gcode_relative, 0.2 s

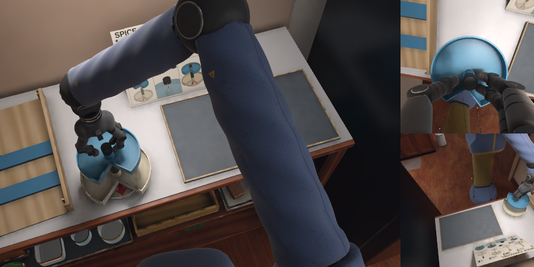R 726 194 221, 0 0 -100, 30 -95 0, 37, tips 0 -30 177, 15 29 179, -15 29 178. Base. Camera 74 -7 1339, 50 -7 -86, -15 -99 0

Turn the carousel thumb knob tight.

G91 G1 X-2.3 Y-1.3 Z-0.3 A-0.2 B0.0 C23.2 S37.1
